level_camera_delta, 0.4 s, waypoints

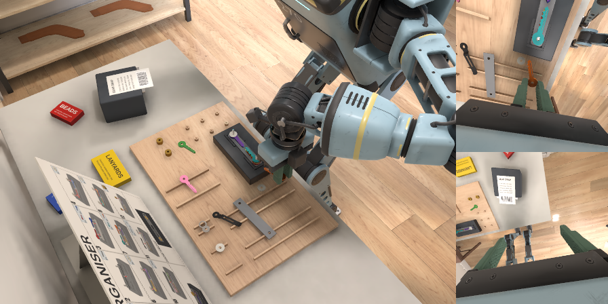R -233 521 1019, 0 100 0, -55 0 84, 110. L 97 791 573, 0 100 -1, 81 1 58, 18. Base. Camera 860, -2 78 63, 100 3 0

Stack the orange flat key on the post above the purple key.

R500500500 L469491541501411500494 B500500500
